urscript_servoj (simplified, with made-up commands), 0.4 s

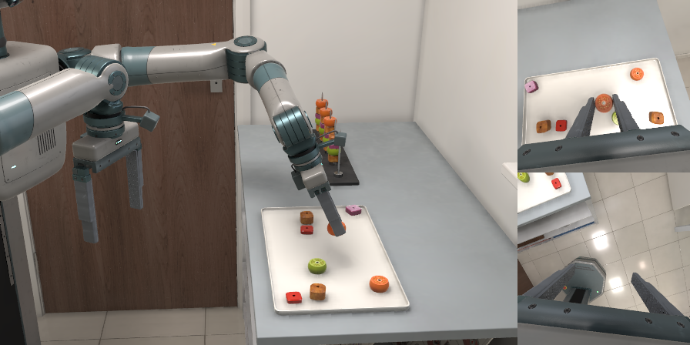R joints 107 44 -87 121 -71 96 -101, 486 -192 1075, 0 0 -100, 0 -100 0, 128. L joints 96 29 -105 85 -108 76 87, 779 221 921, 37 19 -91, 46 -89 0, 41. Torso joints 672. Base. Camera 1162 -1058 1644, -37 83 -41, 91 41 0
right: servoj([1.8714, 0.7657, -1.5102, 2.1172, -1.2463, 1.6834, -1.7646])
right: rq_move(0)
left: servoj([1.6777, 0.5124, -1.8253, 1.4771, -1.8927, 1.3298, 1.5180])
left: rq_move(174)
set_torso([0.672])
set_base([0.000, 0.000, 0.0000])

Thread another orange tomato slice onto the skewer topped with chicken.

right: servoj([1.8691, 0.7656, -1.5119, 2.1186, -1.2497, 1.6821, -1.7637])
left: servoj([1.7467, 0.7835, -1.8453, 1.6814, -1.8848, 1.3346, 1.4387])
left: rq_move(176)
set_torso([0.674])
set_base([0.000, 0.000, 0.0003])
